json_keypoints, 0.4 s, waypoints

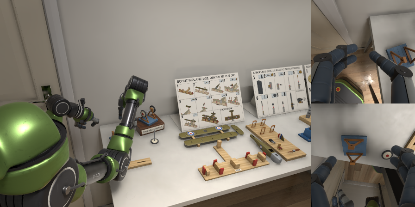R 663 8 126, -9 7 -99, -42 -91 -3, 103, tips 0 -61 145, 12 60 146, -12 60 146. L 559 160 121, 47 33 -82, 58 -82 0, 22, tips 0 20 145, 12 -19 147, -12 -19 147. Base. Camera -68 -562 728, 77 43 -47, 49 -87 2
{"right": {"points": [674.2, -0.3, 245.4, 689.3, 64.1, 127.9, 637.0, -47.4, 124.6], "thumb": [0.0, -60.7, 145.5], "index": [11.5, 59.5, 146.4], "middle": [-11.5, 59.5, 146.4]}, "left": {"points": [502.5, 119.7, 219.3, 571.2, 142.6, 121.4, 547.0, 176.8, 121.4], "thumb": [0.0, 20.1, 145.4], "index": [11.5, -18.8, 146.6], "middle": [-11.5, -19.2, 146.5]}, "base": [0.0, 0.0, 0.000]}

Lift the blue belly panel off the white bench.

{"right": {"points": [675.6, 40.3, 211.8, 699.0, 98.4, 92.2, 634.2, -7.0, 92.4], "thumb": [0.0, -60.8, 145.4], "index": [11.5, 59.3, 146.6], "middle": [-11.5, 59.3, 146.6]}, "left": {"points": [502.7, 119.6, 219.2, 571.5, 142.2, 121.3, 547.0, 176.9, 121.3], "thumb": [0.0, 19.4, 145.3], "index": [11.5, -18.9, 146.6], "middle": [-11.5, -19.4, 146.9]}, "base": [-0.1, -0.2, 0.000]}
